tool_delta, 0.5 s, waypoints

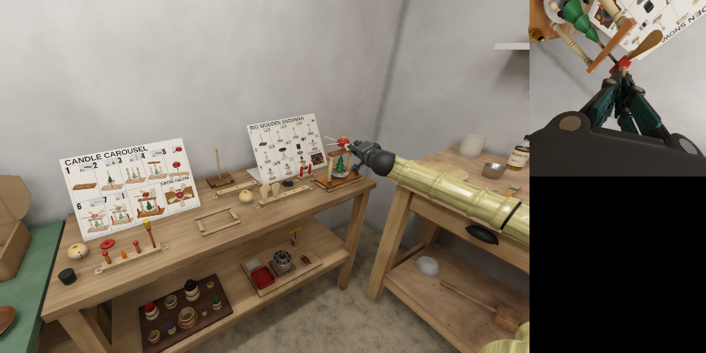R 377 381 938, -8 12 99, -54 -84 6, 3. Base. Head -31 28. Camera 1419, -1 49 87, 100 2 0

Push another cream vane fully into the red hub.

R548527508528439509497 B500500500 E500500
